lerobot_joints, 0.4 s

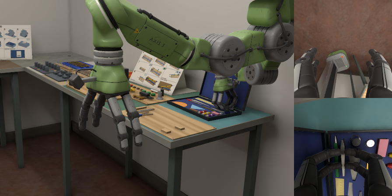R joints 46 -13 29 83 121 134 25, 276 -460 9, -20 -4 -98, 53 84 -14, 6, tips 19 -11 130, 18 11 130, -18 10 130, -18 -10 130. L joints 54 -18 87 46 113 155 -143, 320 531 217, 0 0 -100, 92 -38 0, 126, tips 18 74 147, 18 -74 147, -18 -74 147, -18 74 147. Torso joints 776. Base. Camera -54 1159 495, 40 -88 -26, -91 -42 3
{"right_j1.pos": 46.1, "right_j2.pos": -12.6, "right_j3.pos": 28.8, "right_j4.pos": 83.1, "right_j5.pos": 120.5, "right_j6.pos": 133.7, "right_j7.pos": 25.3, "right_grip.pos": 5, "right_thumb_x.pos": 18.5, "right_thumb_y.pos": -11.1, "right_thumb_z.pos": 130.0, "right_index_x.pos": 18.4, "right_index_y.pos": 10.7, "right_index_z.pos": 130.2, "right_middle_x.pos": -18.4, "right_middle_y.pos": 10.2, "right_middle_z.pos": 130.3, "right_ring_x.pos": -18.4, "right_ring_y.pos": -10.2, "right_ring_z.pos": 130.3, "left_j1.pos": 54.3, "left_j2.pos": -17.6, "left_j3.pos": 86.6, "left_j4.pos": 46.4, "left_j5.pos": 113.5, "left_j6.pos": 155.4, "left_j7.pos": -143.2, "left_grip.pos": 100, "left_thumb_x.pos": 18.4, "left_thumb_y.pos": 74.0, "left_thumb_z.pos": 146.6, "left_index_x.pos": 18.4, "left_index_y.pos": -74.1, "left_index_z.pos": 146.5, "left_middle_x.pos": -18.4, "left_middle_y.pos": -74.1, "left_middle_z.pos": 146.5, "left_ring_x.pos": -18.4, "left_ring_y.pos": 74.1, "left_ring_z.pos": 146.5, "t1.pos": 776.1, "forward.pos": 0.0, "left.pos": 0.0, "turn_left.pos": 0.0}

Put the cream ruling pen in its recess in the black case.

{"right_j1.pos": 46.1, "right_j2.pos": -12.6, "right_j3.pos": 28.8, "right_j4.pos": 83.1, "right_j5.pos": 120.5, "right_j6.pos": 133.7, "right_j7.pos": 25.3, "right_grip.pos": 9, "right_thumb_x.pos": 18.5, "right_thumb_y.pos": -13.6, "right_thumb_z.pos": 130.0, "right_index_x.pos": 18.4, "right_index_y.pos": 13.2, "right_index_z.pos": 130.3, "right_middle_x.pos": -18.4, "right_middle_y.pos": 12.4, "right_middle_z.pos": 130.4, "right_ring_x.pos": -18.4, "right_ring_y.pos": -12.8, "right_ring_z.pos": 130.4, "left_j1.pos": 54.3, "left_j2.pos": -17.6, "left_j3.pos": 86.6, "left_j4.pos": 46.4, "left_j5.pos": 113.5, "left_j6.pos": 155.4, "left_j7.pos": -143.2, "left_grip.pos": 100, "left_thumb_x.pos": 18.4, "left_thumb_y.pos": 74.0, "left_thumb_z.pos": 146.6, "left_index_x.pos": 18.4, "left_index_y.pos": -74.1, "left_index_z.pos": 146.5, "left_middle_x.pos": -18.4, "left_middle_y.pos": -74.1, "left_middle_z.pos": 146.5, "left_ring_x.pos": -18.4, "left_ring_y.pos": 74.1, "left_ring_z.pos": 146.5, "t1.pos": 776.1, "forward.pos": 0.0, "left.pos": 0.2, "turn_left.pos": 0.0}
